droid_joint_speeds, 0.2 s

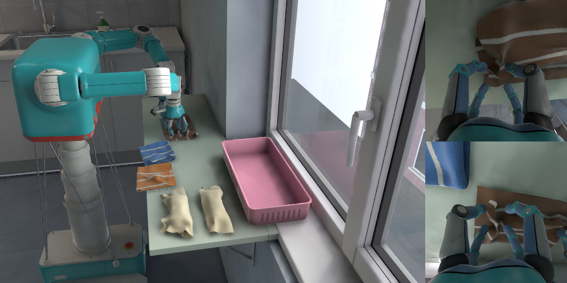R joints 93 23 -94 88 94 -64 20, 427 6 35, -1 8 -100, 47 88 7, 45, tips 0 -29 123, 29 0 123, 0 29 123, -29 0 123. L joints 79 55 -86 113 -96 69 31, 408 180 34, -1 -8 -100, 72 -69 5, 44, tips 0 29 123, 29 0 123, 0 -29 123, -29 0 123. Torso joints 383. Base. Camera 376 -1494 768, 12 88 -47, 99 -14 -1

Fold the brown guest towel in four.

[0.11, 0.04, -0.03, 0.05, 0.10, 0.02, 0.00, 0.64, 0.000, 0.000, 0.000, 0.000, 0.000, 0.000, 0.000, 0.000, 0.000, 0.000, 0.000, 0.000, 0.06, 0.03, 0.03, 0.03, 0.07, 0.04, -0.01, 0.65, 0.000, 0.000, 0.000, 0.000, 0.000, 0.000, 0.000, 0.000, 0.000, 0.000, 0.000, 0.000, -0.001, 0.000, 0.000, 0.00]
